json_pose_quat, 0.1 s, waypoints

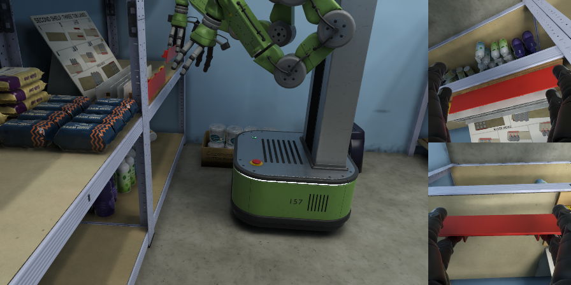R 521 -332 593, 16 3 -99, -2 100 2, 126, tips 18 -74 147, 18 74 147, -18 68 147, -18 -64 148. L 389 123 591, 41 -9 -91, 40 91 8, 126, tips 18 74 147, 18 -74 147, -18 -74 147, -18 74 147. Base. Camera 229 1294 817, 6 -92 -39, -100 -8 3
{"right": {"position": [0.521, -0.332, 0.593], "rotation": [0.080, -0.010, 0.997, 0.012], "gripper": 0.126, "thumb": [0.018, -0.074, 0.147], "index": [0.018, 0.074, 0.147], "middle": [-0.018, 0.068, 0.147], "ring": [-0.018, -0.064, 0.148]}, "left": {"position": [0.389, 0.123, 0.591], "rotation": [0.215, 0.209, 0.954, -0.003], "gripper": 0.126, "thumb": [0.018, 0.074, 0.147], "index": [0.018, -0.074, 0.147], "middle": [-0.018, -0.074, 0.147], "ring": [-0.018, 0.074, 0.147]}, "base": [0.000, 0.000, 0.000]}

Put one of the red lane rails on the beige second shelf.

{"right": {"position": [0.506, -0.388, 0.562], "rotation": [-0.004, -0.012, 1.000, 0.002], "middle": [-0.018, 0.060, 0.149], "ring": [-0.018, -0.055, 0.150]}, "left": {"rotation": [0.214, 0.209, 0.954, -0.003], "middle": [-0.018, -0.073, 0.147]}, "base": [0.001, 0.000, -0.001]}
